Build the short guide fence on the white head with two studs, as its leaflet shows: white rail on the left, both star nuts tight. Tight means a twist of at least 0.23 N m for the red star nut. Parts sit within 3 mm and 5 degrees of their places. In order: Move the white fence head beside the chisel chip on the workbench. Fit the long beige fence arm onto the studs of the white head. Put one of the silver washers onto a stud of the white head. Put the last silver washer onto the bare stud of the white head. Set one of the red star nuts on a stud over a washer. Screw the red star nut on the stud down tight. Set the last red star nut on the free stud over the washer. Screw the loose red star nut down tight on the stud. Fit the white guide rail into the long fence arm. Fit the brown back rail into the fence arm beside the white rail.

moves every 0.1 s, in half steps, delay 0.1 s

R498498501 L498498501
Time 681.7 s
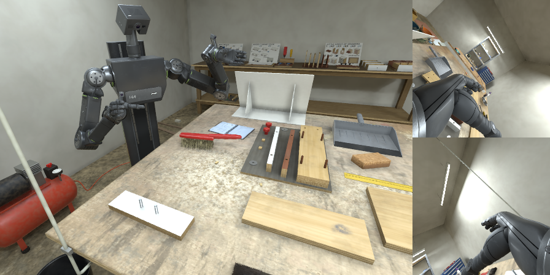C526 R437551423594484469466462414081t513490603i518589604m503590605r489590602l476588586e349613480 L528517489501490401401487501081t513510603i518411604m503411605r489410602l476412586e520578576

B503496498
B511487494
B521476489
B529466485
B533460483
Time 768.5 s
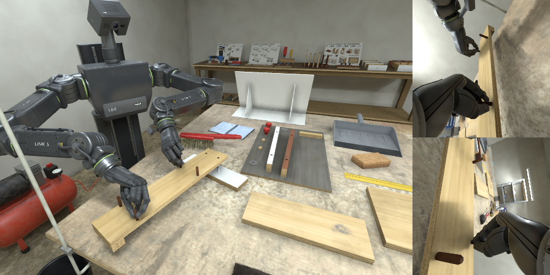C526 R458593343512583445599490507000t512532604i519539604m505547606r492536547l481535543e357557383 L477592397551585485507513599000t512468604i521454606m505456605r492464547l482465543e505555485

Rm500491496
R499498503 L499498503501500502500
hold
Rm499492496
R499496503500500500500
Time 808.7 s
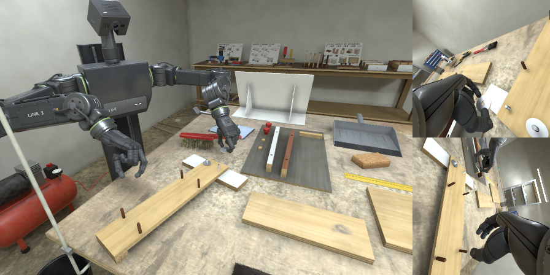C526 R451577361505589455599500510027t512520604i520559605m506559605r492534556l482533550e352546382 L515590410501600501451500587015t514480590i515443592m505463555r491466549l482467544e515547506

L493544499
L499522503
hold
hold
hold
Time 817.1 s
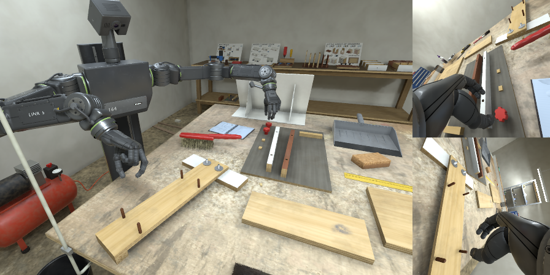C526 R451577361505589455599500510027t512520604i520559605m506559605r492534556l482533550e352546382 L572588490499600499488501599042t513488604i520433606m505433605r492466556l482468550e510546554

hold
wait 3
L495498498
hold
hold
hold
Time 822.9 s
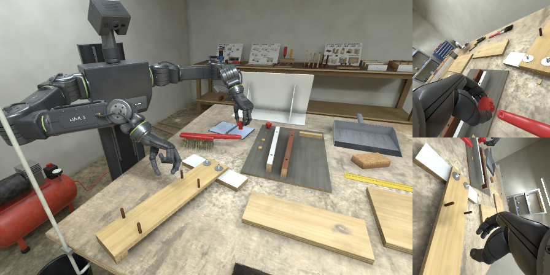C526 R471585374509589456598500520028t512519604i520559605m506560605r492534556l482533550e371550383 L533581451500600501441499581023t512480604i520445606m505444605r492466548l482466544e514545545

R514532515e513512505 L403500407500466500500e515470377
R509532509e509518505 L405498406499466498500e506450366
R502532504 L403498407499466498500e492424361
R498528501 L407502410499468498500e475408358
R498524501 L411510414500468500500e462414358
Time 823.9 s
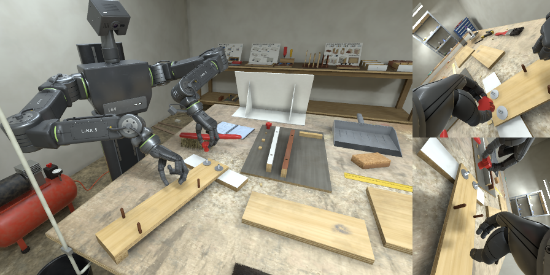C526 R475596377510589456598500522028t512519604i520559605m506560605r492534556l482533550e374556384 L499587418500600501413499550023t512480604i520445606m505444605r492466548l482466544e510524497

L498502501500500500500
hold
hold
L499498503
hold
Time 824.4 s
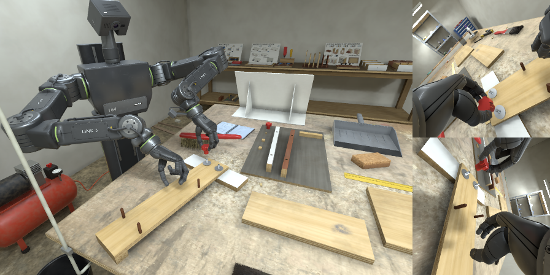C526 R475597377510589456598500522028t512519604i520559605m506560605r492534556l482533550e374556384 L499589418499600501413499550023t512480604i520445606m505444605r492466548l482466544e509524497

Lm501508497r500499499l500499499
hold
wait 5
L501500502
hold
hold
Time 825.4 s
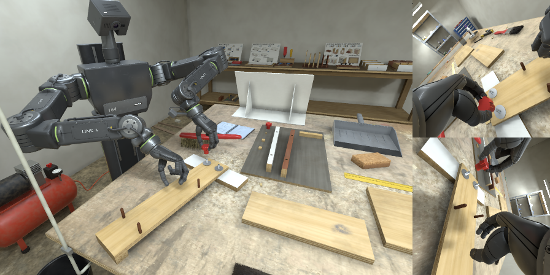C526 R475596377510589456598500522028t512519604i520559605m506560605r492534556l482533550e374556384 L499589418499600501413499550023t512480604i520445605m506444605r492465547l482465543e509524497

L499498503
Lt503481494m499507498r499499500l500499500
hold
R498506501 L498506501
R497522504 L498520501e494496487
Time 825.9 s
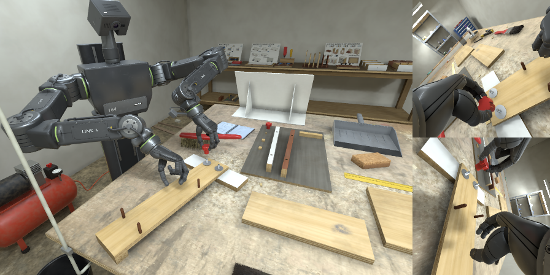C526 R475596377510589456598500522028t512519604i520559605m506560605r492534556l482533550e374556384 L499589418499600501413499550023t513479604i520445606m506444605r491464547l482465543e509524497

R497534504499498498500 L496530502e491494482
R497536504 L498530501e489488483
R496530502 L499524503e491490487
R496522502 L501516502e492492488
R499516503 L504510503e494492492
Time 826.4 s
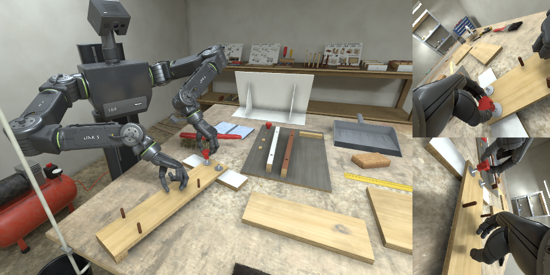C526 R475603377511589456597500523028t512519604i520559605m506560605r492534556l482533550e374559385 L499595418500600501413499550023t513479604i520444606m505444605r491464547l482464543e508523495

R499514503 L504506503e497498495
R498512501i500501501 L502506504
L498508501
L497508499
Ri501503501
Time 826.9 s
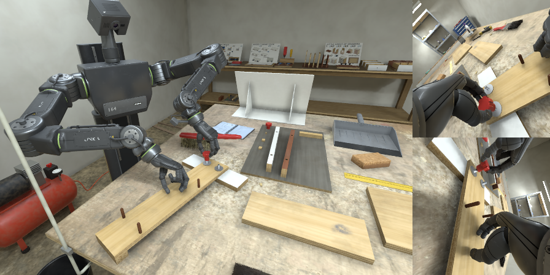C526 R475604378512589456597499523027t512519604i519558605m506560605r492534556l482533550e374560385 L500596418499600500413499550023t513479604i520444606m505444605r491464547l482464543e508522494

hold
Ri502504501 L500500500
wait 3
Ri502505502
Ri503505502
hold
Ri503506501
hold
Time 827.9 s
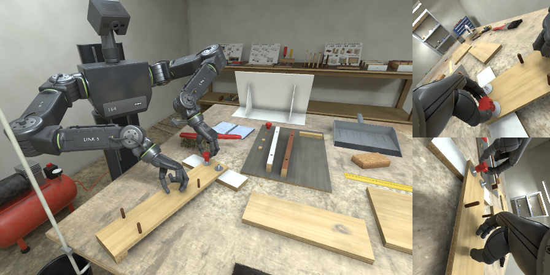C526 R475604377512589456597498523027t512519604i520558605m506560605r492534556l482533550e373560385 L500597418500600500413499550023t513479604i520444606m505444605r491464547l482464543e508522494

hold
Ri503507501 L500500500
hold
R498512501
hold
Ri503507501
hold
Lt501482495m500509497
Ri503508502
L500502500
L500508500
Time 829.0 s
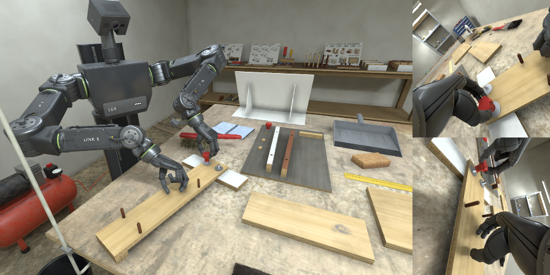C526 R475604377512589456597498523028t512519604i520559605m506560605r492534556l482533550e373560385 L500597418500600500413499550023t513479604i520445606m506444605r491464547l482464543e508522494

L500510500500518500500
Ri503509501 L500508500500550500500
L500504500500580500500e523506556
L498500501498598501500
L499500503498606501500e525518570
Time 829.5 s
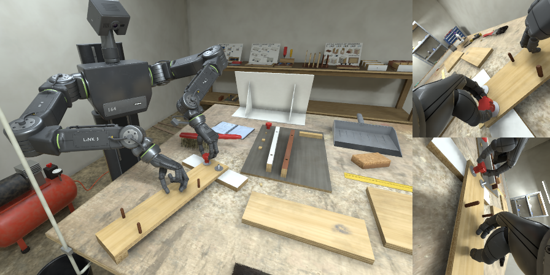C526 R475604377512589456597498523028t512519604i520559605m506560605r492534556l482533550e373560385 L499598418500600501427499568023t513479604i520445606m506444605r491464547l482464543e510524498

L499502503498608501500
Ri503510501 L499502503498606501500e518532545
L501500502498606501500
L500500500496588502500
L500500500496554502500
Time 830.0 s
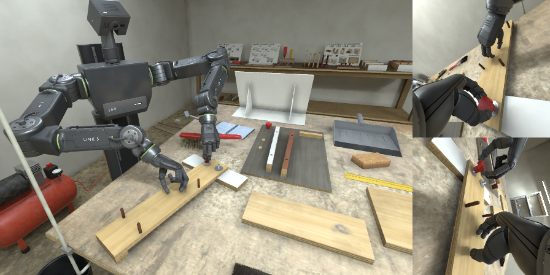C526 R475604377512589456597498523028t512519604i520559605m506560605r492534556l482533550e373560385 L499598418500600502496498600023t513479604i520444606m506443605r491464547l482464543e514528509

L500500500496524502500
Ri503510502
hold
hold
Lt501486496i499509497m499507497
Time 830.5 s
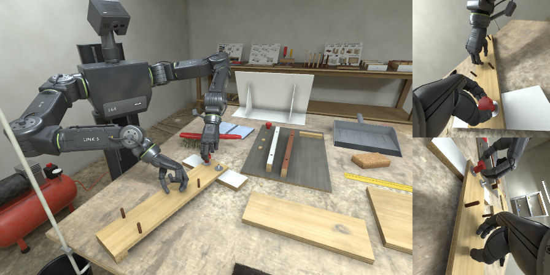C526 R475604377512589456597498523028t512519604i520559605m506560605r492534556l482533550e373560385 L499598418500600500520500598023t513479604i520444606m506443605r491464547l482464543e515531510

Ri503511501 Lt500495499i500503499m500502499
Lt500501500i500499500m500499500
Lt500501500i500499500m500499500
Lt500502500i500498500m500498500
Lt500502500i500498500m500498500
Lt500505500i500493500m500494500r500501501l500501501
Ri504511501 Lt500509500i500490500m500490500r500502503l500500502
Lt500507500r500501505l500501503
Lr500501504l501502505
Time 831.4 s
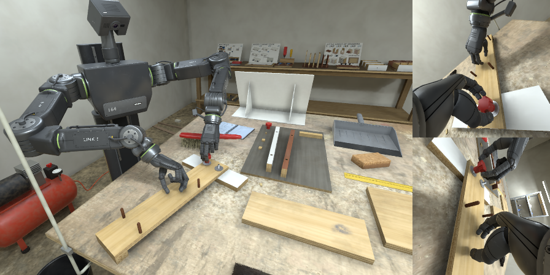C526 R475604377512589456597498523028t512519604i520559605m506560605r492534556l482533550e373560385 L499598418500600500520500598038t513486604i520435606m506436606r491465548l481465544e515531510

Ri504512501
Lr500500502l500500502
Ll500500501
Lr500500502l500500501
hold
Ri503512502 Lr500500502
Ll501500501
hold
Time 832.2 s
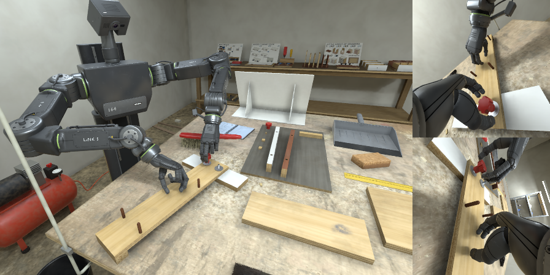C526 R475604377512589456597498523028t512519604i520559605m506560605r492534556l482533550e373560385 L499598418500600500520500598046t513490604i520431606m506431606r491466555l482467550e515531510

hold
Ri504512501
hold
L501502502
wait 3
Ri504513501 L491498491
L487498482
L498498479
L515500481
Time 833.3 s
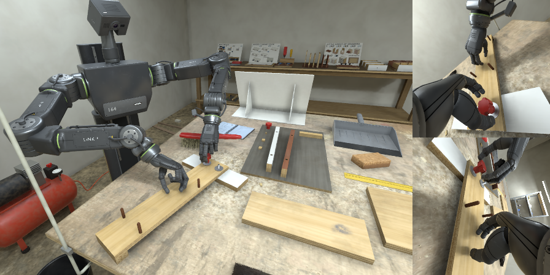C526 R475604377512589456597498523028t512519604i520559606m506560605r492534556l482533550e373560385 L498598417500600500520500598046t513490604i520431606m506431606r491466556l482467550e514531509

L524500481
Ri504513500 L523500473500500500500
L511500468t498497501
L501500466t498495501
L485500469t499493500
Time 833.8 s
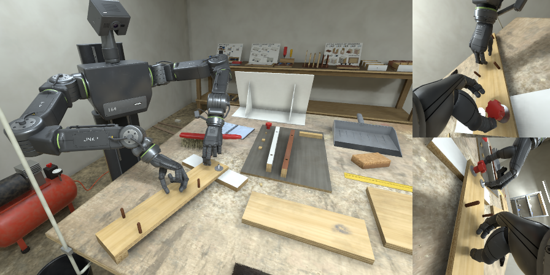C526 R475604377512589456597499523028t512519604i520560605m506560605r492534556l482533550e373560385 L502598412500600501520500598051t513495604i520431606m506431606r491466556l482467550e514533505

L475500477t501491500
Ri504513502 L467500487t504491500
L464500500t507493500
L467502514t509497500e498484501
L475502526t509503501
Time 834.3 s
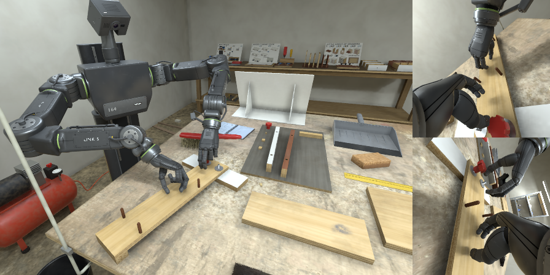C526 R475604377512589456597499523028t512519604i520559605m506560605r492534556l482533550e373560385 L497598407500600500520500598040t507483604i520431606m506431606r491466556l482467550e512533500

L489502532t507507501
L499502534t504509501
L513504531t501511501
Ri503511501 L521504525t498512501
L530504516t495510500
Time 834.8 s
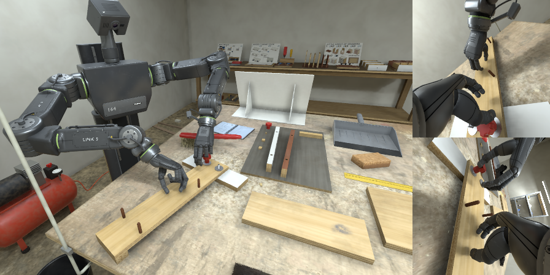C526 R474604377512589456597498523029t512519604i520561605m506560605r492534556l482533550e373560385 L494598412500600500520500598041t520485604i520431606m506431606r491466556l482467550e513530504

L532502507t493508499
L530502494t492504499
L524500481t492500500
L514500473t494497500
L503502470t499495500
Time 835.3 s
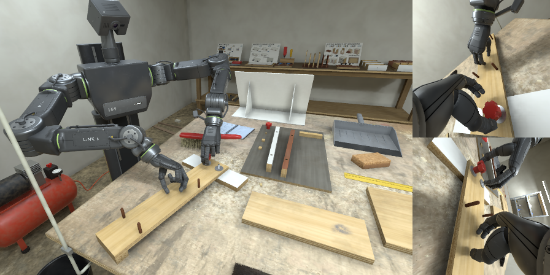C526 R475604377512589456597498523028t512519604i520560605m506560605r492534556l482533550e373560385 L501598413500600500520500598053t512496604i520431606m506431606r491466556l482467550e514533506

Ri503512502 L490500471t501493500
L480500477t502491501e490492471
L471500487t504490501
L467500496t507491501
L467502510t511493501
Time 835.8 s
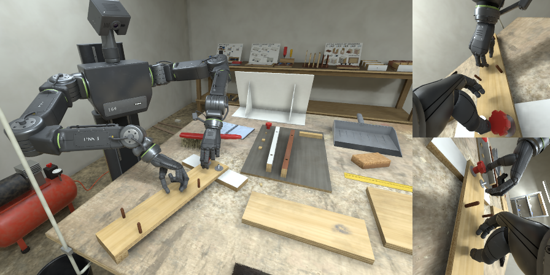C526 R475604378512589456597499523028t512519604i520558606m506560605r492534556l482533550e373560385 L499599408500600500520500598049t504492604i520431606m506431606r491466556l482467550e512532501

Ri504514501 L471502519t513498501
L483504528t512504501
L496504533t508509500
L510504533t504511500
L520504528t500511500
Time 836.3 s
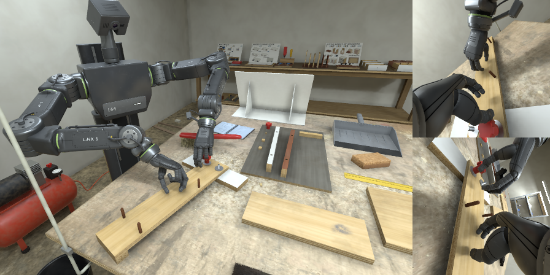C526 R474604377512589456597498523029t512519604i520560606m506560605r492534556l482533550e373560385 L494598411500600500520500598038t518481604i520431606m506431606r491466556l482467550e513530503

L527502518t497510500
Ri504511500 L531502509t495507500
Lt494504500
L512500501t493501500
Lt493498500
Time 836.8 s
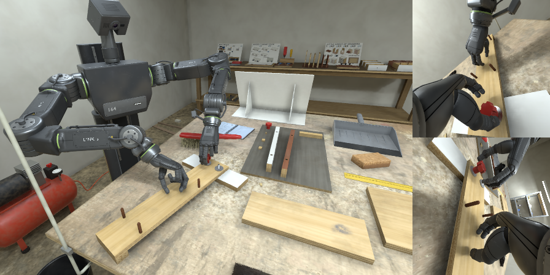C526 R475604377512589456597498523028t512519604i520560605m506560605r492534556l482533550e373560385 L499599415500600500520500598052t518495604i520431606m506431606r491466556l482467550e514532507

Lt497496501
Lt499496501
hold
Lt501496500
Ri503511502
L499500498
Lt501496500
hold
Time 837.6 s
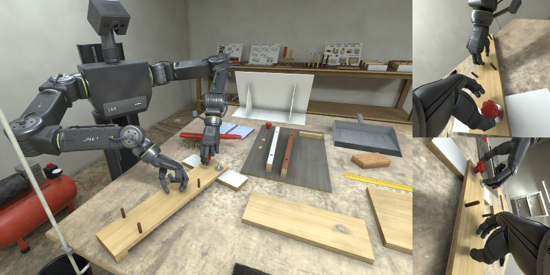C526 R475604377512589456597498523028t512519604i520559605m506560605r492534556l482533550e373560385 L500599414500600500520500598049t512492605i520431606m506431606r491466556l482467550e514532507

Lt501495500
Lt501494499
hold
Lt501494499
L504500494
Ri504512501 L509500487t501493500
L511500477
L507500470t500491500
L498500468e490498467
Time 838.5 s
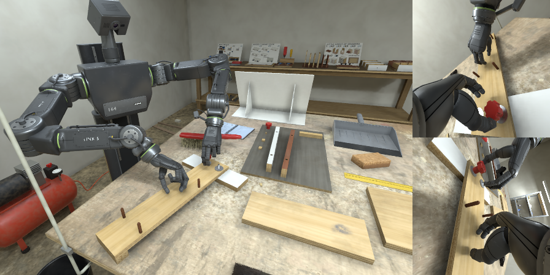C526 R475604377512589456597499523028t512519604i520559605m506560605r492534556l482533550e373560385 L501599412500600500520500598050t512494604i520431606m506431606r491466556l482467550e514533506

L486500471t502489500
L476500478t505490500
Ri504513501 L470500488
L467502501t508496500
L469502513t508501501
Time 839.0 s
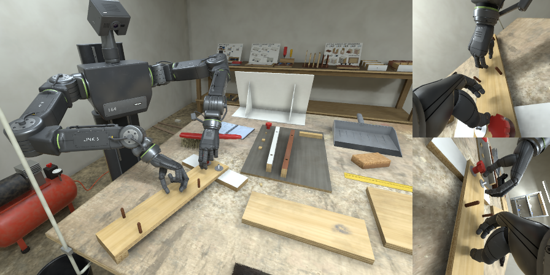C526 R475604377512589456597498523028t512519604i520560605m506560605r492534556l482533550e373560385 L498599407500600500520500598037t510481604i520431606m506431606r491466556l482467550e512532500

L476502523t506505501
L488502530t504508501
L500502531t501510501
Ri503511501 L511502528t499509500
L522502523t496508500
